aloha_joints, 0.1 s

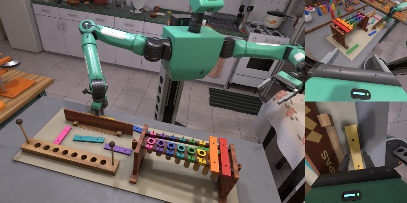R joints 77 124 -111 127 -105 60 126, 188 -582 36, 0 0 -100, -87 49 0, 44. L joints 100 64 -89 109 136 -58 -49, 544 186 358, 6 -81 -59, -100 -7 0, 110. Torso joints 614. Base. Camera 1070 -603 811, -75 29 -60, 29 95 10
[1.745, 1.122, -1.556, 1.905, 2.369, -1.011, -0.861, 1.00, 1.341, 2.157, -1.942, 2.213, -1.829, 1.045, 2.191, 0.40, 0.614, 0.000, 0.000, 0.000]

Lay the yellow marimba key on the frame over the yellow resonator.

[1.745, 1.122, -1.556, 1.905, 2.369, -1.011, -0.861, 1.00, 1.339, 2.141, -1.973, 2.201, -1.852, 1.015, 2.207, 0.40, 0.614, 0.000, 0.000, 0.000]
